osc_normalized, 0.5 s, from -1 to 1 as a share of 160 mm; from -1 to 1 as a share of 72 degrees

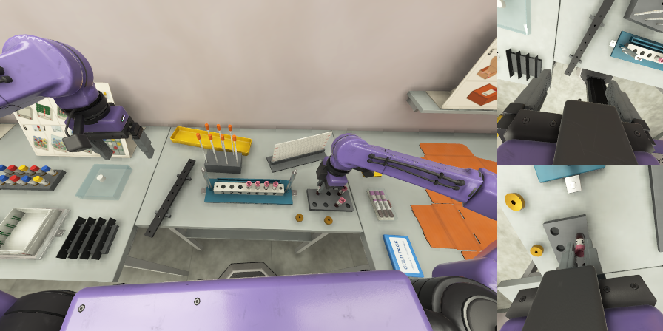R 405 -281 67, 0 0 -100, 100 -8 0, 17. L 415 283 290, 0 0 -100, 0 -100 0, 94. Base. Head -3 56. Camera 121 -4 647, 56 -3 -83, -5 -100 0

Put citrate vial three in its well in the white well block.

[-0.114, 0.440, 0.396, 0.000, 0.000, 0.000, 0.75, 0.000, 0.000, 0.000, 0.000, 0.000, 0.000, -1.00, 0.000, 0.000, 0.000, 0.000, 0.000]
